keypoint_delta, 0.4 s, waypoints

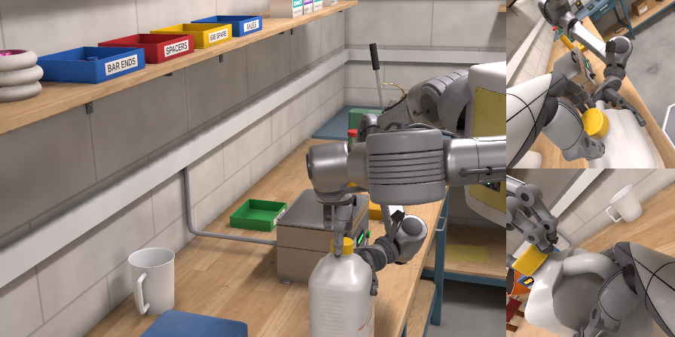R 172 693 1299, -33 27 -91, -92 15 38, 104, tips 8 -13 131, 25 119 132, 6 116 134, -11 120 128. L 166 584 1289, 0 100 -1, -21 -1 -98, 56, tips 13 -15 134, 26 -87 135, 6 -87 135, -11 -44 71. Camera 853, -1 31 95, 100 3 0

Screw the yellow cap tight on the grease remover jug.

R500500500495500502503499498t501535503i499469507m499482501r499494502 L502499499519502507479500501t500500500i500500500m500500500r500500499
